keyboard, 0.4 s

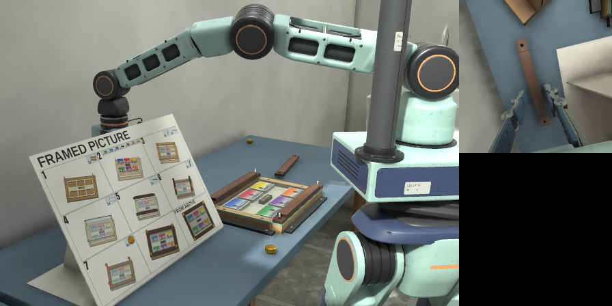R -263 470 1150, 0 100 -1, 88 -1 -47, 40. Base. Camera 516, 1 29 96, 100 -2 0

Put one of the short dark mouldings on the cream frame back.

> f19 w1
